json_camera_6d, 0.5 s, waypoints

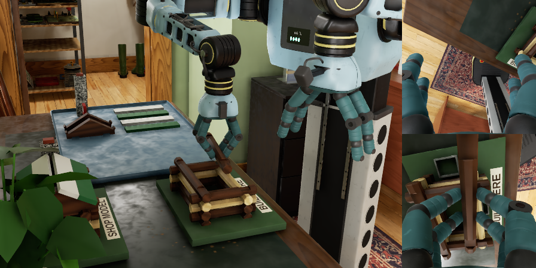R 35 34 1097, -2 93 37, 98 -5 18, 14, tips 19 -15 130, 19 15 131, -19 16 130, -19 -14 130. L 194 6 770, -1 94 35, -72 -25 64, 112, tips 19 66 131, 19 -66 131, -19 -66 131, -19 66 131. Base. Camera 527, 1 -94 -35
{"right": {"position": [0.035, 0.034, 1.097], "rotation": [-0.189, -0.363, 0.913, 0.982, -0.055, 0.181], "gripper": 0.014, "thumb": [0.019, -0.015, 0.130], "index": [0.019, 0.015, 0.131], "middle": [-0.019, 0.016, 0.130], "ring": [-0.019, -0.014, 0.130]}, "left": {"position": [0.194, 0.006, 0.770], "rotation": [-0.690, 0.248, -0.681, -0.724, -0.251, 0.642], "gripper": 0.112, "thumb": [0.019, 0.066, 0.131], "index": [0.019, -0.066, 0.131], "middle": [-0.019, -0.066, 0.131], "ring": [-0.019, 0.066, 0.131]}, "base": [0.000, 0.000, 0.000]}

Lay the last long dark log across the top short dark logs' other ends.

{"right": {"position": [0.066, 0.064, 1.051], "rotation": [-0.330, -0.336, 0.882, 0.944, -0.103, 0.314], "gripper": 0.000, "thumb": [0.019, -0.004, 0.125], "index": [0.019, -0.004, 0.123], "middle": [-0.019, -0.003, 0.122], "ring": [-0.019, 0.004, 0.122]}, "left": {"position": [0.194, 0.006, 0.770], "rotation": [-0.690, 0.248, -0.680, -0.724, -0.252, 0.642], "gripper": 0.112, "thumb": [0.019, 0.066, 0.131], "index": [0.019, -0.066, 0.131], "middle": [-0.019, -0.066, 0.131], "ring": [-0.019, 0.066, 0.131]}, "base": [0.000, 0.000, 0.000]}
